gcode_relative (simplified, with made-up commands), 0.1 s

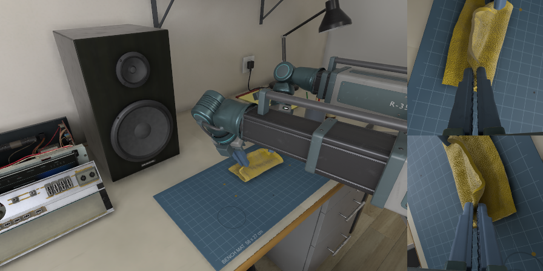R 404 -304 50, 14 50 -85, 32 -84 -44, 5. L 483 -217 50, -33 -40 -86, -91 38 18, 4. Camera 469 366 471, 19 -85 -50, -98 -20 -3

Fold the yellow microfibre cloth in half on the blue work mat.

T1 G91 G1 X2.3 Y-1.2 Z-2.3 A-1.0 B1.9 C-3.1 S6.3
T2 G91 G1 X1.4 Y-2.2 Z-2.4 A1.6 B0.4 C2.6 S5.8
